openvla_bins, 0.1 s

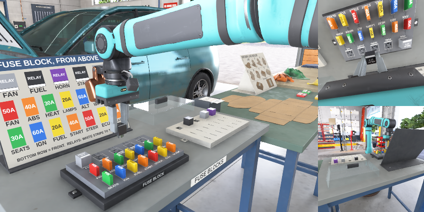R -110 55 693, -1 96 29, -68 21 -70, 27. Camera 354, 1 -96 -28

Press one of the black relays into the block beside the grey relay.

122 135 123 128 128 128 40
